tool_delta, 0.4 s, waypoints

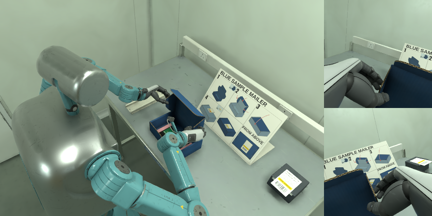R 150 905 734, 11 57 81, 99 0 -13, 22, tips 15 28 124, 19 67 126, 4 63 125. L 26 906 920, 79 58 -21, -25 0 -97, 20, tips 17 -30 125, 22 -66 125, 7 -63 125. Base. Camera 1093, 0 72 69, 100 0 0

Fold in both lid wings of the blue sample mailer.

R495487496527500480517t500493500i503511497m500509500 L497512496472500520522t498509500i499485499m497490499 B500500500
